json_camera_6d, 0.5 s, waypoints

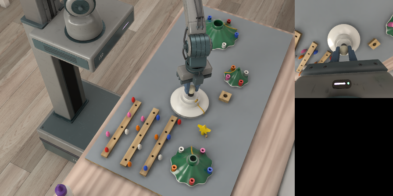R 159 -33 1325, 0 58 81, 95 -25 18, 25. Base. Camera 1155, 0 -58 -81
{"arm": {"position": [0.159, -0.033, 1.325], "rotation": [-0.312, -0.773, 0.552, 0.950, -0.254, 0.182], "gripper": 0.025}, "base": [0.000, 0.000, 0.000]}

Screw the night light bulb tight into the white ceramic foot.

{"arm": {"position": [0.159, -0.031, 1.327], "rotation": [-0.287, -0.779, 0.557, 0.958, -0.234, 0.166], "gripper": 0.040}, "base": [0.000, 0.000, -0.001]}
